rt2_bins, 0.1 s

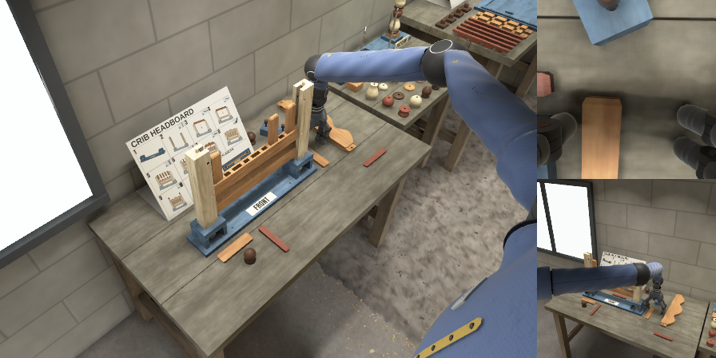R 850 -669 724, 0 0 -100, -14 -99 0, 86, tips 0 -55 177, 15 53 178, -15 53 178. Base. Camera 198 408 1889, 42 -53 -74, -78 -63 1

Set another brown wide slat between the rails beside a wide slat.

0 128 128 127 128 128 128 112 128 128 128 128 128 128 128 128 128 128 128 128
